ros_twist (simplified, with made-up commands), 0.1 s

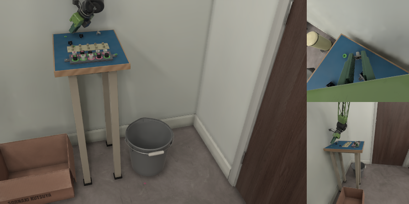R 1013 169 820, -1 65 -76, 100 0 -2, 19. Camera -45 -848 1401, 73 37 -58, 47 -88 4

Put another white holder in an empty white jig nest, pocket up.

twist: {linear: {x: -0.024, y: -0.068, z: 0.044}, angular: {x: -0.50, y: 0.23, z: -0.33}}
gripper: {position: 0.014}
